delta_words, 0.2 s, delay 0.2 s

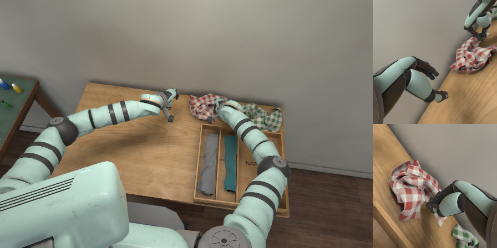R 172 937 561, -1 100 5, -9 -5 99, 0, tips 12 42 101, 20 42 105, 3 39 105. L -28 857 557, 10 98 19, -46 21 -86, 40, tips 12 -13 105, 17 -65 105, 3 -66 105. Base. Camera 985, 3 88 47, 100 -3 0

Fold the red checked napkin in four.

R left 2 up 1 tipaway 0 open 4t497484501i501509502m499509501 L right 0 close 1t500501500i500500500m500500500
